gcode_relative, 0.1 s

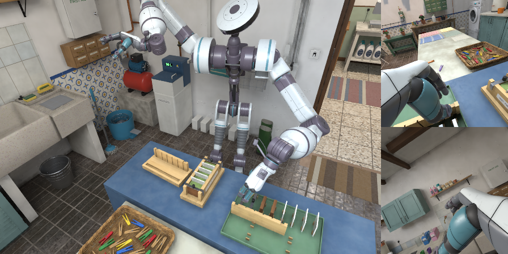R 473 -581 668, 68 -67 -30, -55 -73 39, 119, tips 21 -14 152, 30 130 154, 6 130 155. L 787 187 166, -8 -35 -93, -98 21 1, 24, tips 21 -35 153, 29 -80 155, 6 -80 154. Base. Camera 1494 212 1024, -76 -28 -58, -31 95 -5

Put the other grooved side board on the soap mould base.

T2 G91 G1 X8.1 Y17.2 Z-5.3 A0.0 B0.0 C0.0 S24.1
